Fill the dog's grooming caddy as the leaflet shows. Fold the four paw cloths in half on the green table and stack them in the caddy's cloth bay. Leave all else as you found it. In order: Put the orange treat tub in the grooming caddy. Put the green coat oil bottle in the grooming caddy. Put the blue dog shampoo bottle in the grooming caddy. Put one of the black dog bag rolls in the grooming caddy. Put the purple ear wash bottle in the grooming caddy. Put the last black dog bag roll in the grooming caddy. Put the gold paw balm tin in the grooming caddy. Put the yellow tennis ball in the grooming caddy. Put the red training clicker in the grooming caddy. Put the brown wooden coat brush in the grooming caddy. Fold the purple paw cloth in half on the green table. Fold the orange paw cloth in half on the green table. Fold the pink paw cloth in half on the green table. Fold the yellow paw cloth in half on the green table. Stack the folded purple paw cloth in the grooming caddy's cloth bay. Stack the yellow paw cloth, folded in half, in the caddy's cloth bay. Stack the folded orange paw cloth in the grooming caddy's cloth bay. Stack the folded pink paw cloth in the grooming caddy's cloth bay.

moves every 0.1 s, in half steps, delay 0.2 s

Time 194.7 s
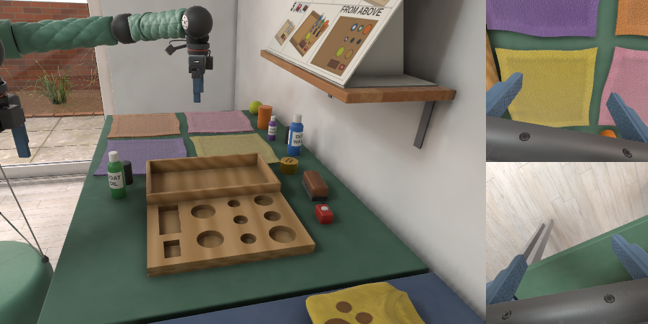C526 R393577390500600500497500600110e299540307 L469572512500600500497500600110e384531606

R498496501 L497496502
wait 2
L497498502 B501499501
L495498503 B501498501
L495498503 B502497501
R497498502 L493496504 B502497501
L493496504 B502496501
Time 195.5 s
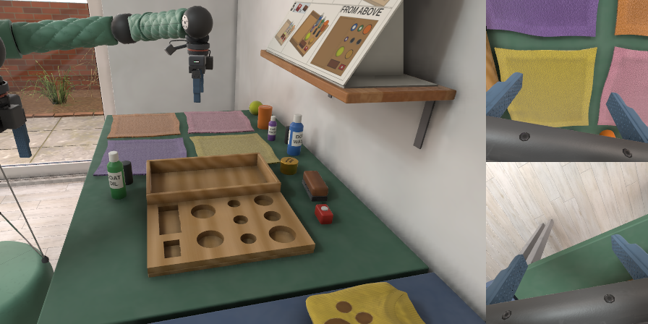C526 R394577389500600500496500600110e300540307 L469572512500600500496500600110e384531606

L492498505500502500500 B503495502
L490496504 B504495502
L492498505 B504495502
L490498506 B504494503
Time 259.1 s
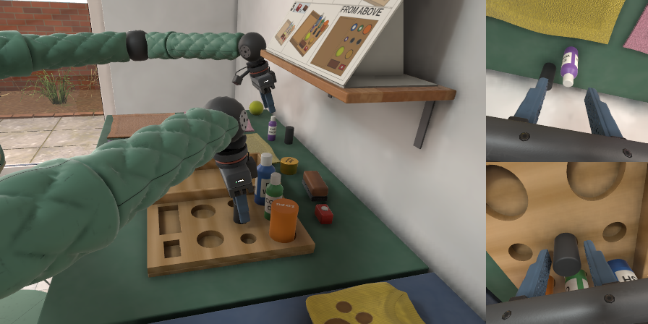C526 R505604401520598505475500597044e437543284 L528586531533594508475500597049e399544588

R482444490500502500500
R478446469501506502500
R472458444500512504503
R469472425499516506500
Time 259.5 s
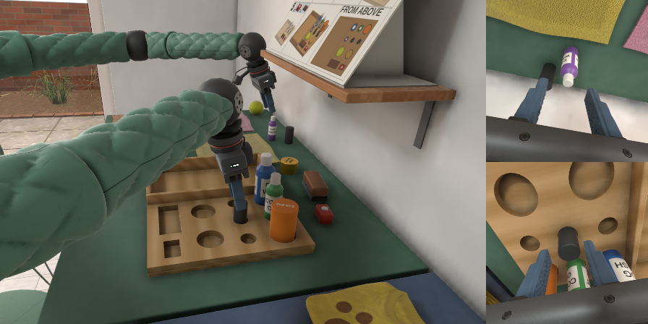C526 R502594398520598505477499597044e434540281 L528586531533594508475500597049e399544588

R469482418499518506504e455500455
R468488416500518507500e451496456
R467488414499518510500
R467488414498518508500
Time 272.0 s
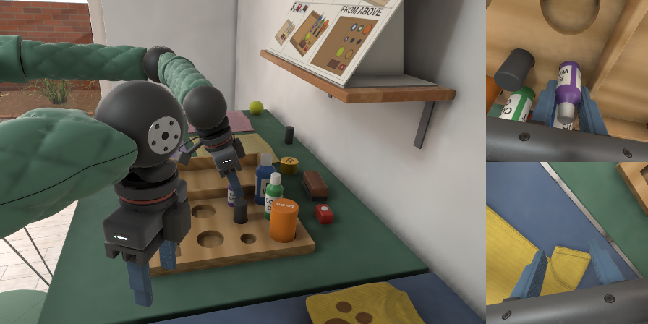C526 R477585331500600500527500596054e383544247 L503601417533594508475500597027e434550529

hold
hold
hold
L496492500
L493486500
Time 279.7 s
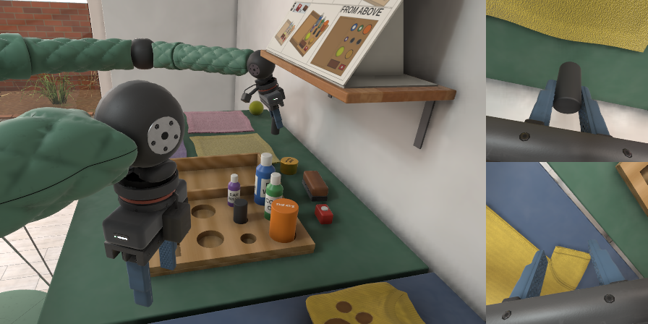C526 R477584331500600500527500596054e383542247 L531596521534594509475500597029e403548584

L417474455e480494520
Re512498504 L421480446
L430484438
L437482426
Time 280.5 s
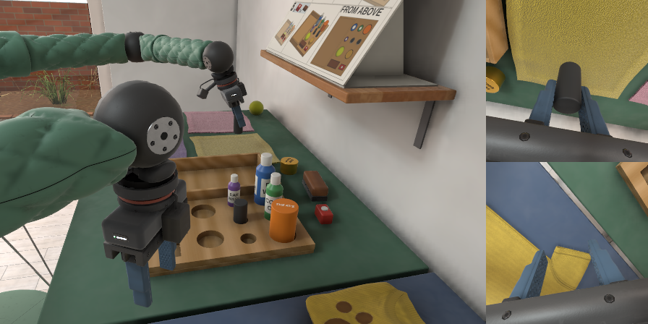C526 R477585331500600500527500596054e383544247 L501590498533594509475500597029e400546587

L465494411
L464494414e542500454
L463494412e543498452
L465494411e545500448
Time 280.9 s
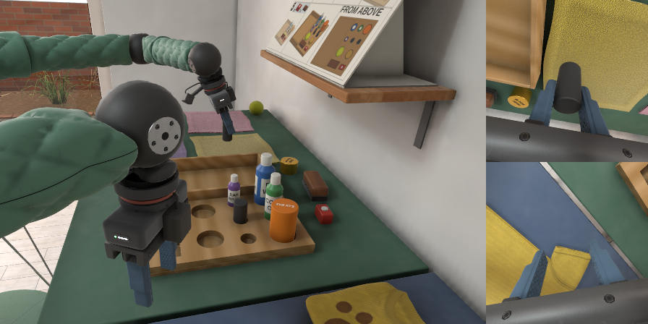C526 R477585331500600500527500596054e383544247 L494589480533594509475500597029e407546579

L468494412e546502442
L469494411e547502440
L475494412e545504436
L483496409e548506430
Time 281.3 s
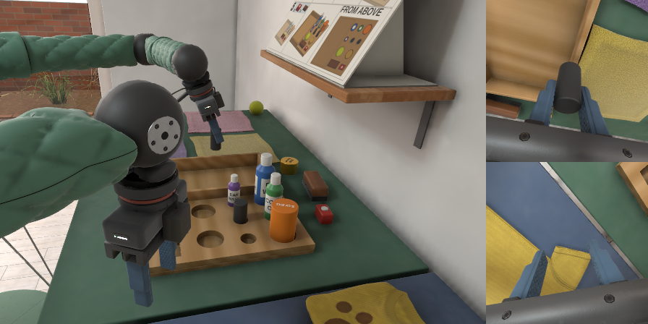C526 R477585331500600500527500596054e383544247 L487589461533594509475500597029e415545568

L489498408e550506421
L495498406e547504418
L501498407499502498500e545504417
L508498408e543504411
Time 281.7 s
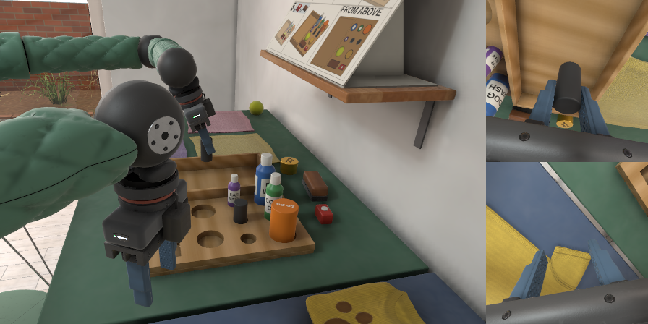C526 R477585331500600500527500596054e383544247 L484588444533594509475500597029e422545557

L513498409e541506408
L520500412e537504405
L524500411e535502402
L524500411e530502405
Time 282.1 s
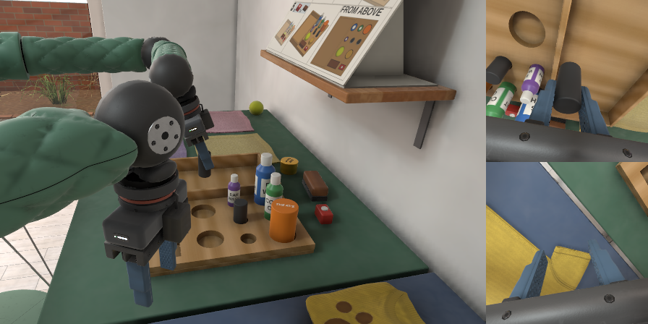C526 R477585331500600500527500596054e383544247 L486589422533594509475500597029e432544535

L526500410
L525502413
L528500414
L534502419e516506405
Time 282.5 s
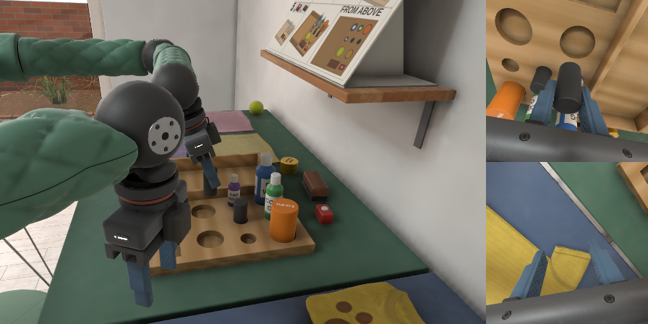C526 R477585330500600500527500596054e383544247 L491590403533594509475500597029e437544517

L546506431e514506406
L558510456e510510425
L565516483e505514445
L557524500
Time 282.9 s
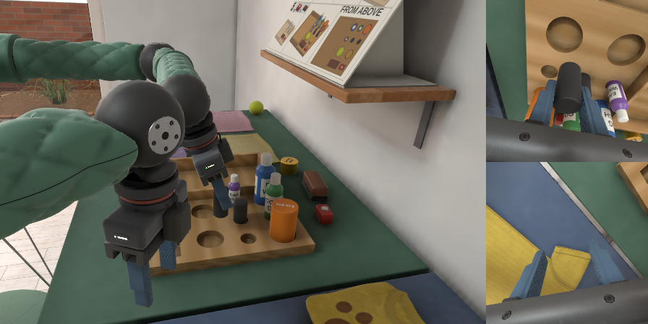C526 R477585330500600500527500596054e383543247 L500591386533594509475500597029e439545500

L538528504
L520526506
L505520504
L499512503
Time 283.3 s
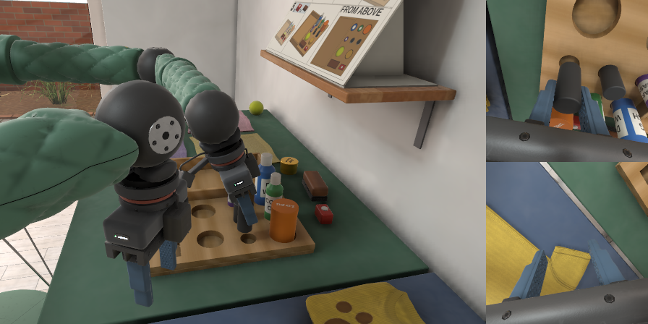C526 R477585331500600500527500596054e383544247 L510596385533594509475500597029e440547496

L498508501
hold
hold
hold
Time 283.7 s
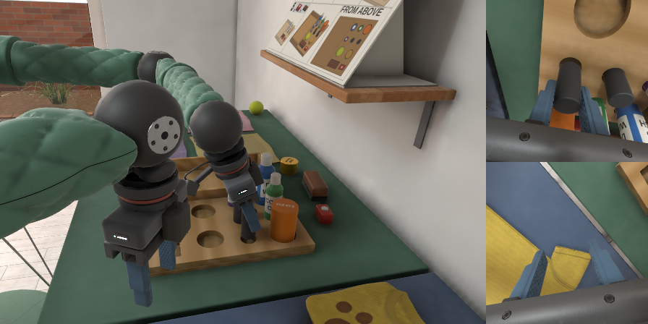C526 R477585331500600500527500596054e383544247 L511600385534594508475500597029e440549496

hold
L497496502
L497498502
L497502502
L498506501
L498506501
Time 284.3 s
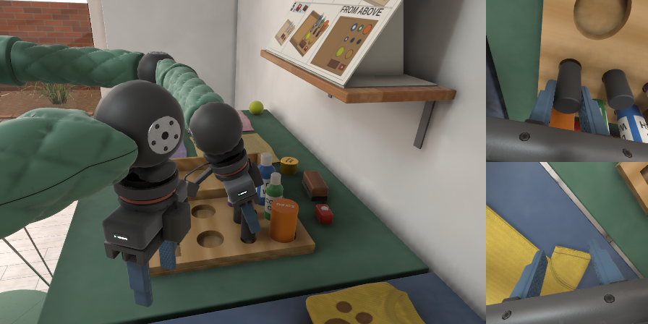C526 R477585331500600500527500596054e383544247 L511601385534594508475500597029e440549496

L498506501
L497506502
L497506502
L498506501
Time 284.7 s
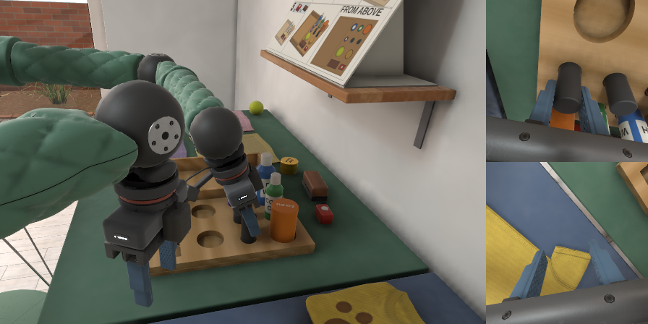C526 R477585331500600500527500596054e383544247 L511603385534594508475500597029e440551496

L498506501
L498506501
L496506500
L496506500
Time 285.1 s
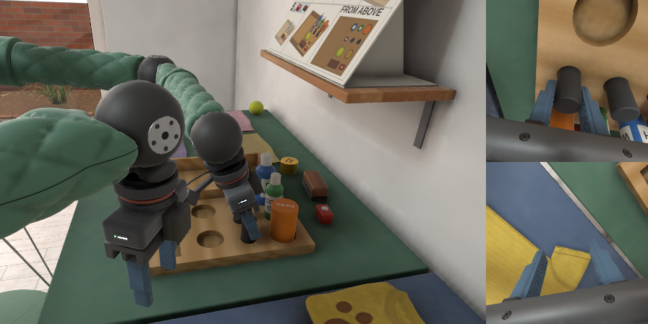C526 R477585331500600500527500596054e383544247 L511605385534594508475500597029e440552496

L498496501
hold
hold
hold
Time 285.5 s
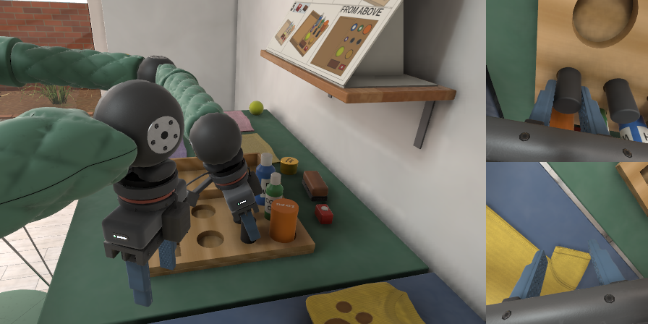C526 R477585331500600500527500596054e383544247 L511605385534594508475500597029e440552496

hold
hold
L497496502500500500515
hold
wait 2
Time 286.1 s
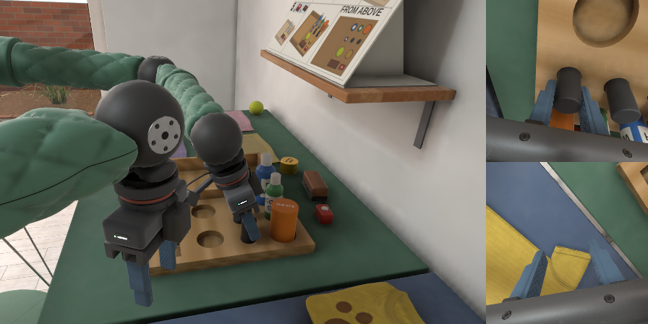C526 R477585331500600500527500596054e383544247 L511605385534594508475500597029e440552496

hold
hold
L494492499
L492486498
L486474497
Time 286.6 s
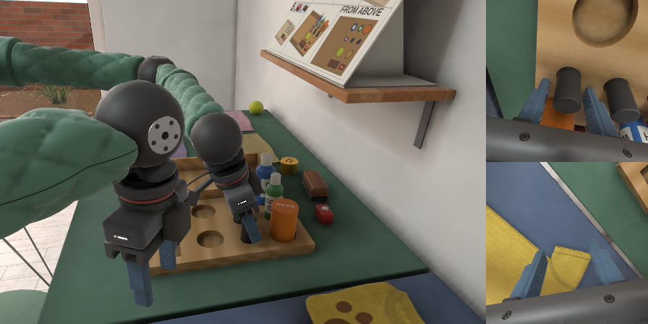C526 R477585331500600500527500596054e383544247 L511605385533594509475500597044e440552496

L480464498
L475452497
L468444499
Re508500505 L460446518e499478517
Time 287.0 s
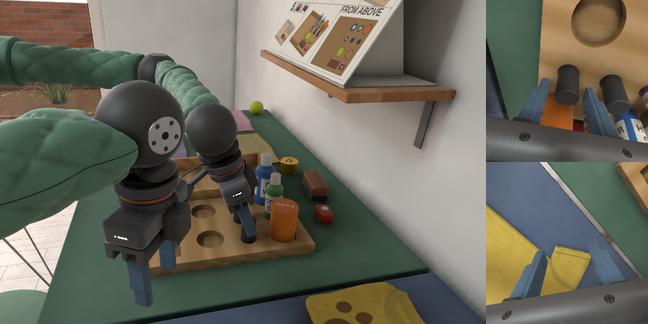C526 R477585331500600500527500596054e383544247 L508600385534594509475500597044e440551497

L451458545e497480544
L450472570
L452482580
L453488587
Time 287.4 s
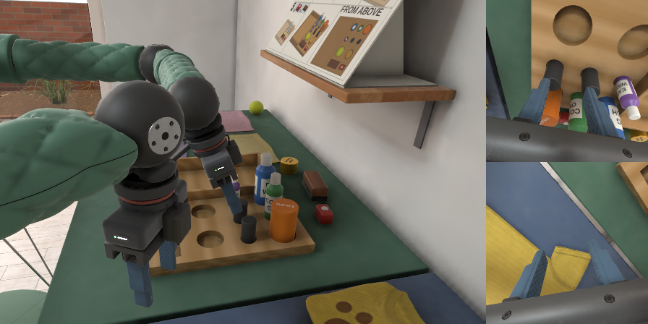C526 R477585331500600500527500596054e383544247 L500590390534594508475500597044e439545503

L455488585500502500503e483504582
L460490587500508500500e478502585
L469492593500514500500e472504591
L481496593500520500500e470508590
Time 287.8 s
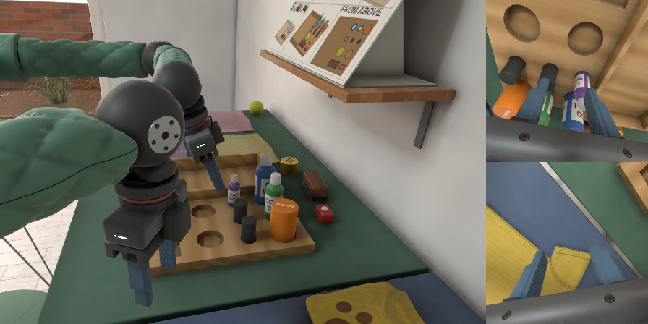C526 R477585331500600500527500596054e383543247 L490588410535593507478501598047e435545527

L490498589499524498504
L498500582500526496500
L504502573500528496503
L508502566501528497500
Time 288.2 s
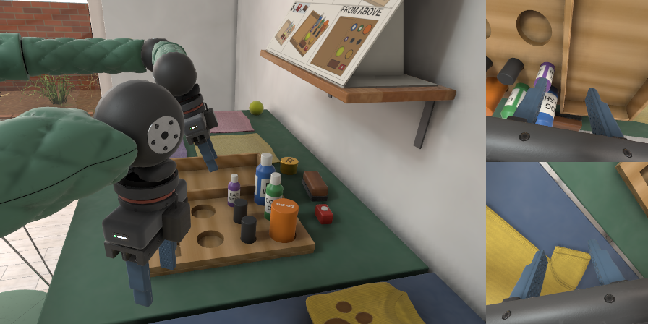C526 R477585331500600500527500596054e383544247 L488588426536593502492501600051e429545543

L512504564499530498503
L511504559498530497500
L511502559500528496503e469512548
L511502559500528496500e468510546
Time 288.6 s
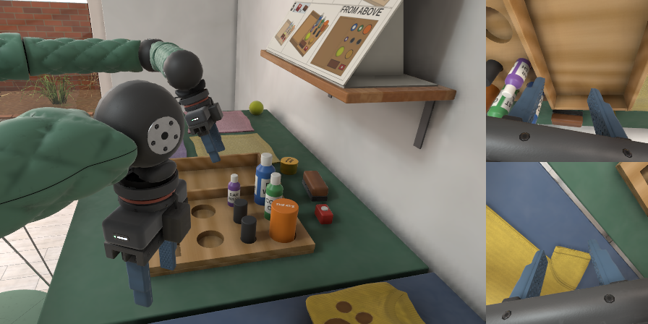C526 R477585331500600500527500596054e383544247 L491589440538592493513502599057e422548558

L513502558498528497503e466510547
L511502559498528497500e465516546
L512502561500528496500e468518539
L511500559500528496500e469514536
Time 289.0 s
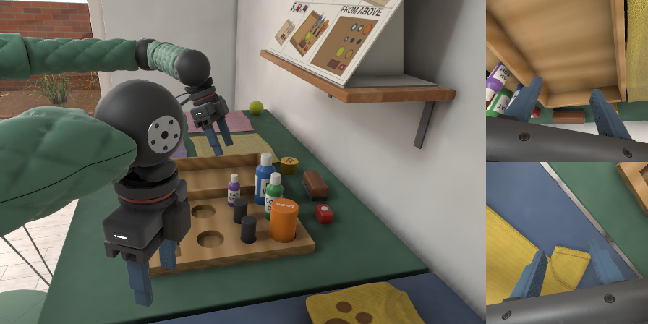C526 R477585331500600500527500596054e383544247 L494590453538591484536502593063e412550573

L511506559498528497505
L515504561498528497500
L522506564500528496503
L533508567500528496500
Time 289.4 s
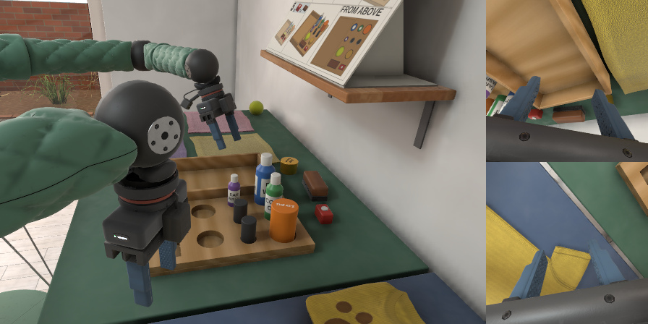C526 R477585331500600500527500596054e383544247 L497591466536590475554501584068e404553582

L546512568498526497500
L558516562498520497500e499520498
L569518556501514497500e510512489
L574518546501508497500
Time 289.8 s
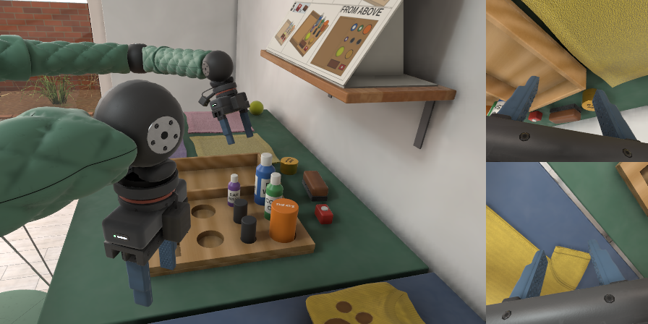C526 R477585331500600500527500596054e383544247 L507594479533589468569501573071e400557586

L578520538
L580518522
L574522505
L558522480e550514440
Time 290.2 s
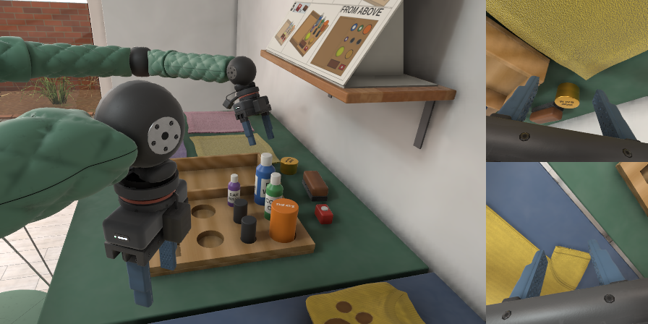C526 R477585331500600500527500596054e383544247 L524599486533588466571500570071e405559581

L543518459e546506442
L530514446
L523516447
L521516458
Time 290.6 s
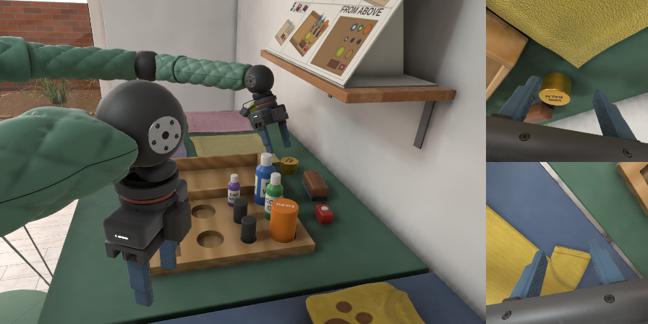C526 R477585331500600500527500596054e383544247 L535604479533588467571500570071e413561571

L520518468
L517514478
L512510485
L506506491
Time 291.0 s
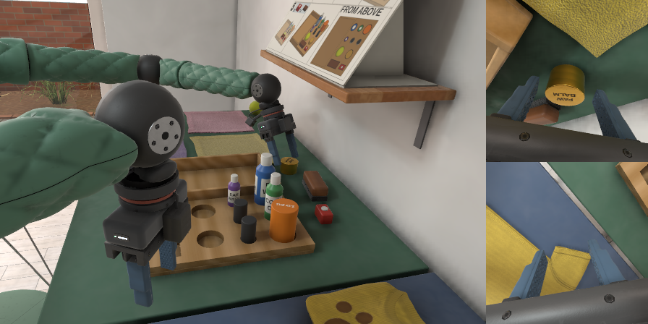C526 R477585331500600500527500596054e383544247 L539608472533588467571500570071e417563563

L504504495
hold
hold
hold
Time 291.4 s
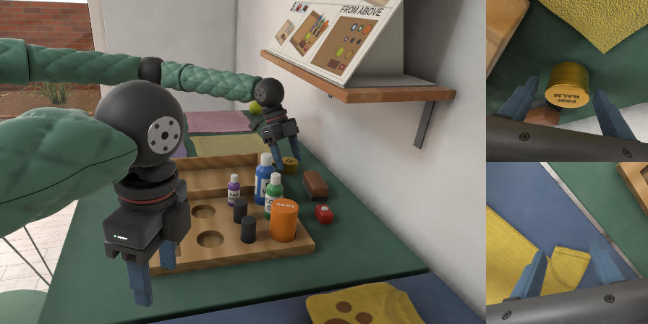C526 R477585331500600500527500596054e383544247 L541610470533588467571500570071e418564562

L498496501500500500493
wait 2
L496496500500500500493
hold
L497496502500500500493
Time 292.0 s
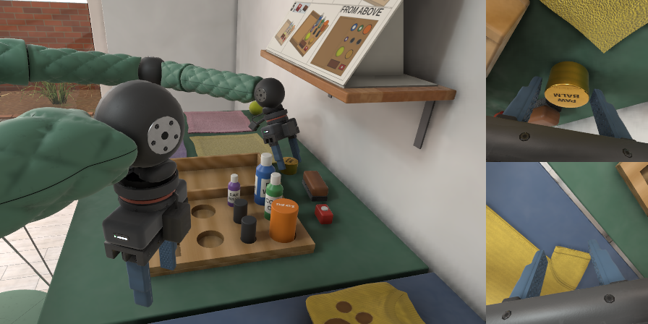C526 R477585331500600500527500596054e383544247 L541610470533588467571500570064e419564561

hold
L498496501500500500493
hold
hold
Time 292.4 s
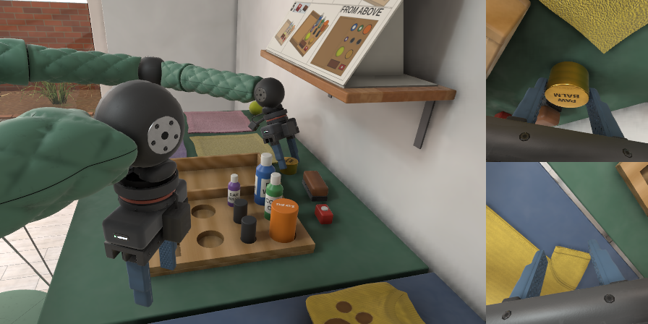C526 R477585331500600500527500596054e383544247 L541609470533589467571500570051e418563562

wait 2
L497492502
L496486505
L495476510
L490470518
L477470543e484490524
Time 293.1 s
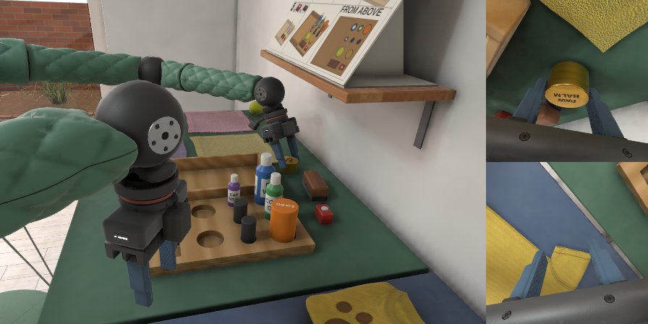C526 R477585331500600500527500596054e383544247 L541609471533589467571500570051e418563562

L465474567e470494543
L452474578e459498555
L443474567e455494557
L431468544
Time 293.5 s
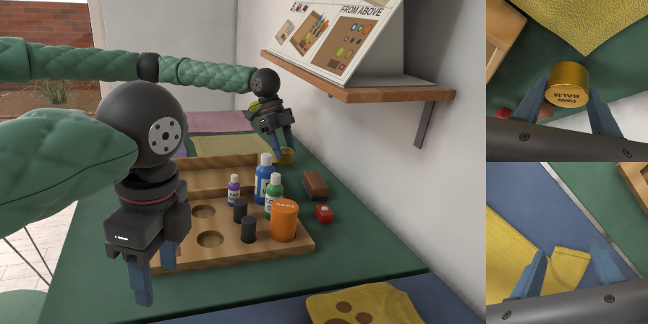C526 R477585331500600500527500596054e383543247 L536603481533589467571500571051e411560573

L419462518
L412460499
L412462487498498501500
L415466471498494501500e476484525
